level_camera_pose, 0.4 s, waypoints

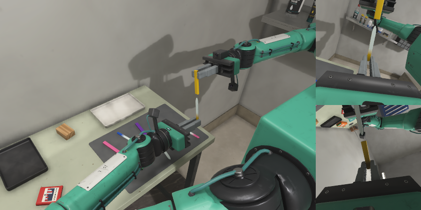R 138 378 603, -80 1 -59, 57 -26 -78, 12. L 146 531 557, 80 1 60, 58 -26 -77, 8. Camera 684, 3 64 77, 100 -5 0
R534594401420501441557474422012 L536633389580501560558474423008

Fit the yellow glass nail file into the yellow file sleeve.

R534594401420501441557474422000 L537631390580500560558474423000
